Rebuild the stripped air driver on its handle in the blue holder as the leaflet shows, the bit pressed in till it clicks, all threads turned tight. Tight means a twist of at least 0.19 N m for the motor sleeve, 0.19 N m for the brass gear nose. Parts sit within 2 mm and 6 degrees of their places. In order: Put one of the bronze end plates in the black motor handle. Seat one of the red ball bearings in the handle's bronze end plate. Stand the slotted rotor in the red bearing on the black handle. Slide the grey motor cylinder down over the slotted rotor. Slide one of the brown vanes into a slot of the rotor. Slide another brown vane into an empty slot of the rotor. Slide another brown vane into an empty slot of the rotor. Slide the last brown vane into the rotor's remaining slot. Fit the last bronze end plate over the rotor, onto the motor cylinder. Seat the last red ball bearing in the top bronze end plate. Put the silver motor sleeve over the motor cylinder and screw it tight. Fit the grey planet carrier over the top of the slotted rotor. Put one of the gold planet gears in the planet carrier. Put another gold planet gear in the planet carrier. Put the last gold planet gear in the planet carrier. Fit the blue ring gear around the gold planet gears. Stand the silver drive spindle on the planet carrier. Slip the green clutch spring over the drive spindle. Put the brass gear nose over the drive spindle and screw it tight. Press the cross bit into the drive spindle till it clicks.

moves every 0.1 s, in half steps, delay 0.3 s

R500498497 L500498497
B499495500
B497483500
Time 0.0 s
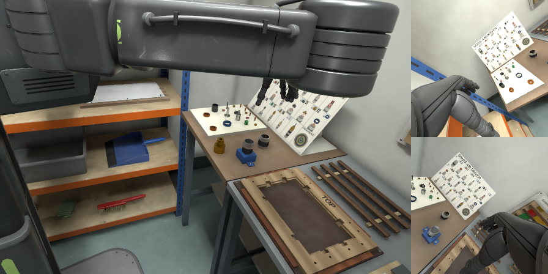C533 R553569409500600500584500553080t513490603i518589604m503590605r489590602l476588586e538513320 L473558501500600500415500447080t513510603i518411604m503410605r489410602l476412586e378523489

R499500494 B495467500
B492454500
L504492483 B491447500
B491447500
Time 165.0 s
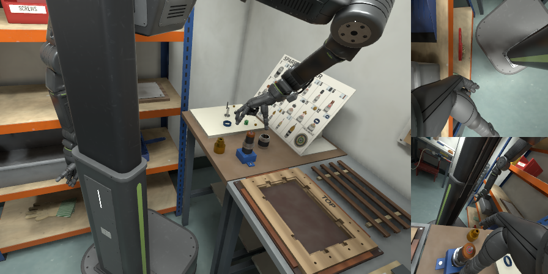C533 R550605437495599487402497521080t513490603i520588605m505589606r492534556l482533550e579511388 L381686435465558427488419442080t513510603i518411604m503410605r489410602l476412586e395568450

R534480538502500492500i500488500m500489500
R548496553502500488500t500506501i500496500m500496500e508508528
R560518567504500482500t500505500i500498500m500496500
R567538574505500477500t500506500i500498500r500500499
R564558571505498472500t500501500i500499500m500498500r500499500
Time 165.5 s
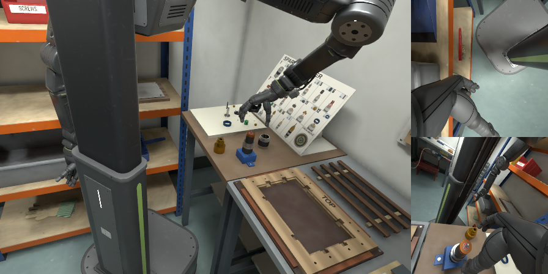C533 R553603439496599488402499521068t513498604i520577605m505580606r492534556l482533550e580510389 L381686435465558427488419442080t513510603i518411604m503410605r489410602l476412586e395568450

R555570564505498470500t500502500i500499500m500499500
R539572548505498470500t500499500i500501500
R525570533507498471500
R512560516506500475500
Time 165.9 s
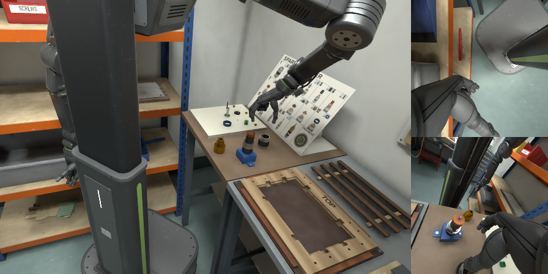C533 R563607449505599490403508521060t513503605i520575605m505577606r492534555l482533550e581516397 L381686435465558427488419442080t513510603i518411604m503410605r489410602l476412586e395568450

R504548508504500480500r500501500
R499530502
hold
hold
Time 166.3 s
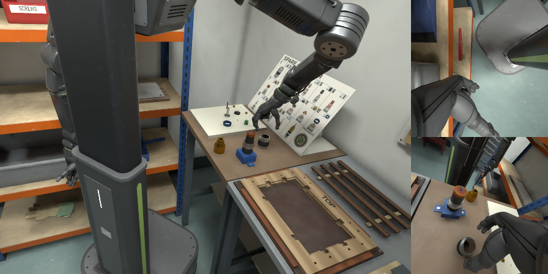C533 R571620458523597493405524521061t513503605i520576605m505576606r492533556l482533550e580523404 L381686435465558427488419442080t513510603i518411604m503410605r489410602l476412586e395568450

R498500499501498498500
hold
hold
hold
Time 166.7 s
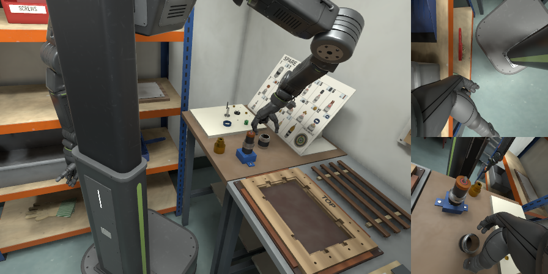C533 R571624458528596493406528521061t513503605i520576605m505576606r492534556l482533550e579525405 L381686435465558427488419442080t513510603i518411604m503410605r489410602l476412586e395568450

hold
R498510499
R499520502
R499532502
R499536502
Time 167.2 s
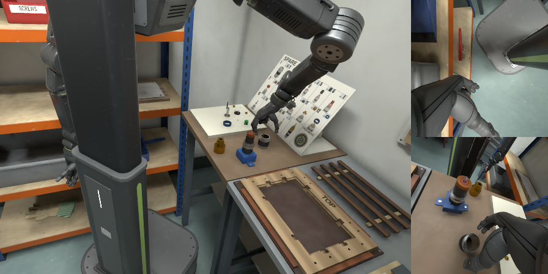C533 R571624458528596494406529520061t513503605i520576605m505576606r492534556l482533550e579525405 L381686435465558427488419442080t513510603i518411604m503410605r489410602l476412586e395568450

R497536501
R497532501
R497526501
R497520501
